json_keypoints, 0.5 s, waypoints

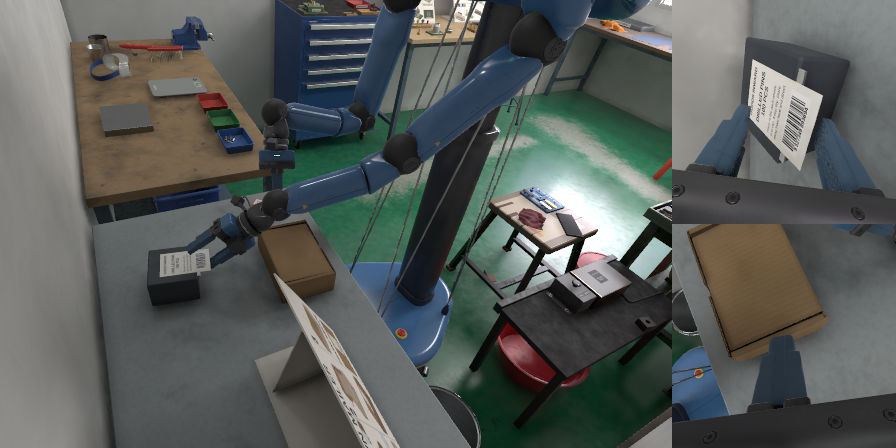R 526 -91 945, 25 54 -81, 91 -42 0, 0. L 768 -21 892, 77 -25 -59, -56 18 -81, 61. Base. Camera 975 703 1621, -50 -59 -64, -81 57 11
{"right": {"points": [496.7, -155.1, 1041.8, 517.0, -86.6, 944.9, 535.2, -94.9, 944.9]}, "left": {"points": [675.4, 8.5, 962.8, 745.3, -14.0, 859.7, 790.4, -28.6, 924.9]}, "base": [0.0, 0.0, 0.000]}

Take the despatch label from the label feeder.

{"right": {"points": [496.3, -154.9, 1042.1, 516.7, -86.4, 945.2, 534.9, -94.7, 945.2]}, "left": {"points": [675.2, 8.8, 963.2, 756.3, -17.4, 876.3, 779.0, -24.8, 909.1]}, "base": [0.1, 0.1, 0.000]}
